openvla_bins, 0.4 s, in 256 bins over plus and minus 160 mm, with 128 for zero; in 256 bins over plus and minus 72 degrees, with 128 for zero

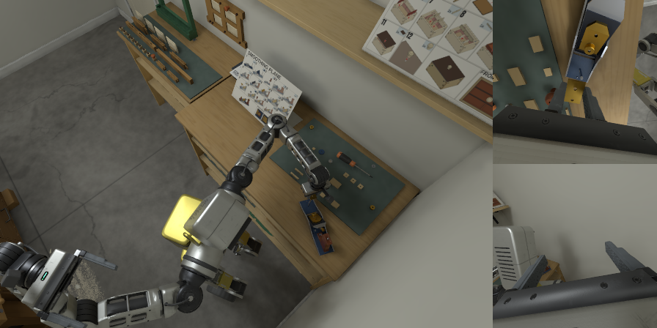R -321 280 601, 93 36 1, -31 82 -48, 110. L 298 139 1267, 7 46 89, -94 32 -9, 31. Base. Camera 1321, -7 -46 -88

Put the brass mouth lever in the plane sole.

128 128 128 128 128 128 255 120 131 139 128 130 131 50 128 128 128
